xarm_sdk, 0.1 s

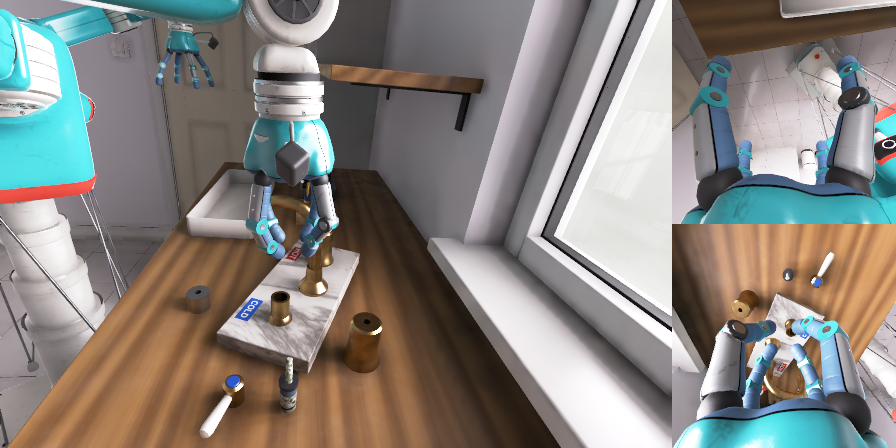R 225 -720 210, 4 -3 -100, -19 98 -4, 28, tips 0 -21 123, 21 0 123, 0 21 123, -20 0 123. L 412 74 299, 0 0 -100, 0 -100 0, 126, tips 0 73 123, 73 0 123, 0 -73 123, -73 0 123. Base. Camera 46 -966 379, 63 64 -44, 74 -67 9
right.set_servo_cartesian([225.3, -719.8, 209.7, -177.9, 1.7, -168.9])
right.set_gripper_position(188)
right.move_thumb(0.0, -20.7, 122.8)
right.move_index(20.9, 0.0, 123.1)
right.move_middle(0.0, 20.5, 123.1)
right.move_ring(-20.1, 0.0, 123.3)
left.set_servo_cartesian([412.1, 74.1, 298.5, -180.0, 0.1, 0.0])
left.set_gripper_position(850)
left.move_thumb(0.0, 72.7, 123.1)
left.move_index(72.8, 0.0, 123.1)
left.move_middle(0.0, -72.8, 123.1)
left.move_ring(-72.8, 0.0, 123.1)
base.move(0.0, 0.0, 0.0)

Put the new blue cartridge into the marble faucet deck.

right.set_servo_cartesian([256.0, -679.7, 218.5, -176.3, 3.1, -168.9])
right.set_gripper_position(192)
right.move_thumb(0.0, -20.8, 122.8)
right.move_index(21.0, 0.0, 123.0)
right.move_middle(0.0, 20.7, 123.0)
right.move_ring(-21.2, 0.0, 123.0)
left.set_servo_cartesian([412.2, 74.1, 298.5, -180.0, 0.0, 0.0])
base.move(-0.1, 0.0, 0.0)
